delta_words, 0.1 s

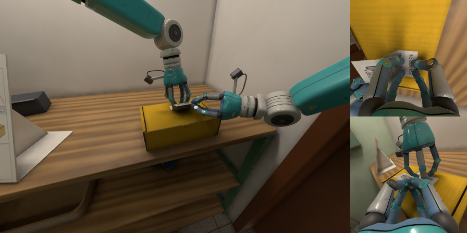R 64 167 332, -93 10 35, 24 89 39, 0, tips 0 -6 122, 7 0 123, 0 6 122, -6 0 123. L 14 198 394, 17 98 -12, -88 20 44, 22, tips 0 16 121, 20 0 123, 0 -20 123, -19 0 123. Base. Head 13 33. Camera 1141, 0 54 84, 100 0 0

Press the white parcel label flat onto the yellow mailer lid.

R away 1 tipaway 0t502516489i483502490m500478484r529503477 L down 6 near 1 tipaway 0 open 10t500510504i500500500m500500500r498500500 B500500500
